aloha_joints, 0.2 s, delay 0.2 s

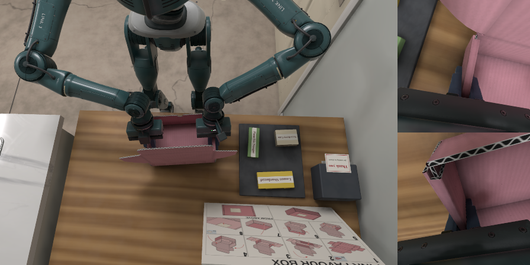R joints 71 19 -96 94 -131 74 -102, 487 -15 30, 37 4 -93, -10 100 1, 10. L joints 81 47 -113 112 -138 62 -91, 474 204 24, 45 4 -89, 9 -100 0, 9. Torso joints 469. Base. Camera 724 186 920, -32 -4 -95, -5 100 -3
[1.407, 0.821, -1.966, 1.951, -2.407, 1.080, -1.591, 0.08, 1.235, 0.324, -1.674, 1.644, -2.285, 1.285, -1.781, 0.09, 0.469, 0.000, 0.000, 0.000]

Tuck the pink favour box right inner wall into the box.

[1.405, 0.821, -1.967, 1.952, -2.414, 1.074, -1.591, 0.00, 1.235, 0.327, -1.671, 1.642, -2.281, 1.280, -1.787, 0.04, 0.469, 0.000, 0.000, 0.000]
